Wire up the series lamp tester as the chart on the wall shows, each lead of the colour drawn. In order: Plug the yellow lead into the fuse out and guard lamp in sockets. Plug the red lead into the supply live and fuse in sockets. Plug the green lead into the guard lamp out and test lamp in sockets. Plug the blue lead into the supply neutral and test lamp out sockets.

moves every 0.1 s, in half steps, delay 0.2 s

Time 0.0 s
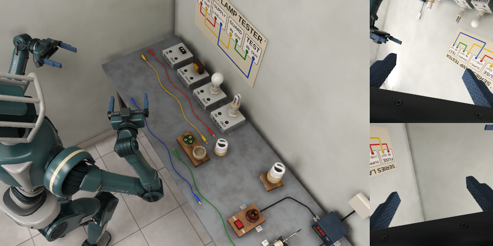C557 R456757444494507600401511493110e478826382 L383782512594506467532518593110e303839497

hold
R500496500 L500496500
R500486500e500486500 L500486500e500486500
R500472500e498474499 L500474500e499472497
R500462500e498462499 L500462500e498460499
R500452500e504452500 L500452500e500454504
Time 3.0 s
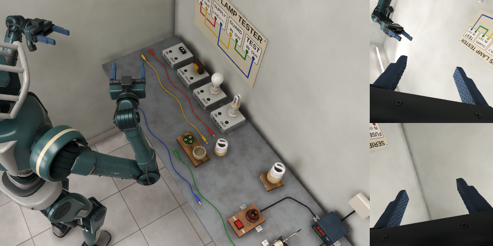C557 R458721453492496600400501492076e474796387 L385749507592492461539528588074e305810491

R512522573523500521500 L505504483469504482500
R505536572523502521500 L503504488469502482500
R497548571523502521500 L503504493468502484500
R489560561522502520500 L502504496466500483500e527528440
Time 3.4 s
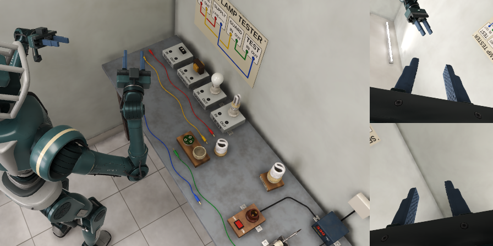C557 R461724469494478597402486490040e461807396 L386750503587471461548541577038e310818480

R483568549520504520500 L499504502466498483500
R477576532517504521500 L498504505468496484500
R474580519515502520500 L497506507467496485500
R479584504514502522500 L497510512467494485500
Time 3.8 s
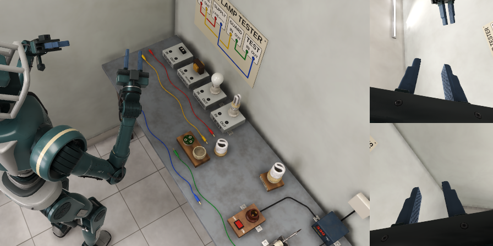C557 R458738482501462593405472489036e438821398 L386752503583451472554553566036e315824467

R485584489515504526500 L497512516466492487500
R493578475511504529500 L496514520468492488500
R502570470509504530500 L493516521468490488500
R514560469509504530500 L493518525467488490500
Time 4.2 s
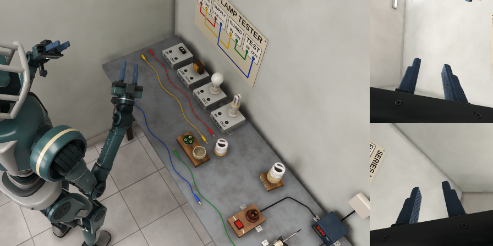C557 R454756481511453588411456487036e419828385 L386754506578438490557563554036e318827454

R521554468506506531500e469496447 L493522525466488492500e503500449
R527548468504506530500e445496471 L492526527466486492500e482500457
R529542469506508531500e444496484 L489530530466484492500e471500466
R531540474504508530500e457496488 L489534530467484494500e481498463
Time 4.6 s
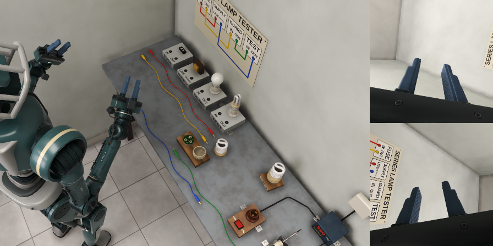C557 R456768475523453585422439488036e412828369 L384758510573433510557569544036e320828443

R536538479503508532500 L492536529469484497500e488498462
R537536481503508532500 L489538530469482497500e486496468
R538536484502508529500e563492447 L486540531469482497500e482496472
R539538487500508530500e587488442 L487544529470480500500e483496475
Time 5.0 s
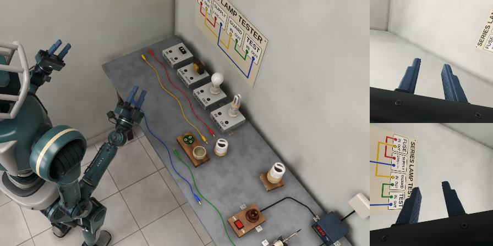C557 R464778469541458581440421490036e403827366 L382766518567436538556577531036e316828435

R540540489500508530500e568488460 L488546527469480501500e490496474
R537542495499508532500 L485548528468480503500e488496477
R535540496500510530500 L484550530470480504500e490496483
R533542499498510530500 L483552528471480507500
